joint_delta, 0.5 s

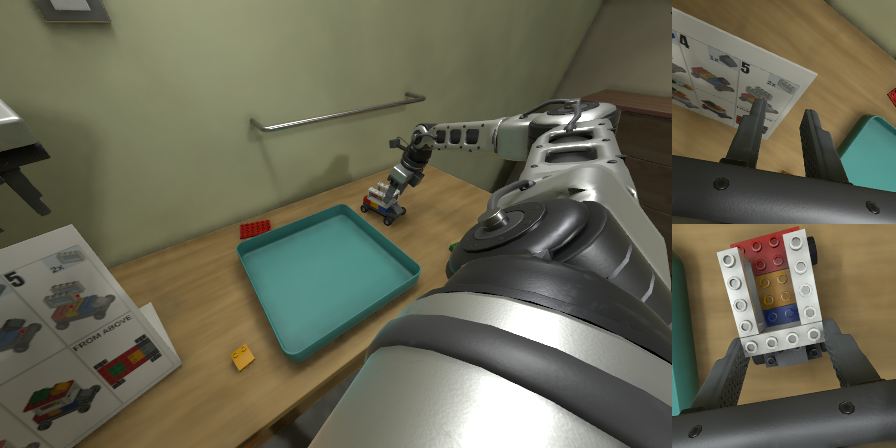R joints 38 94 -59 69 -72 55 -24, 358 -660 838, 30 -3 -95, -9 -100 0, 63. L joints 104 11 -79 80 -102 101 75, 521 14 1079, 40 6 -92, 14 -99 0, 30. Torso joints 361. Base. Head -50 40. Camera 94 -63 1244, 49 -59 -64, -76 -64 0

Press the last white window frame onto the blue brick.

R492464495463487503492490 L501490498486499500496500 T499
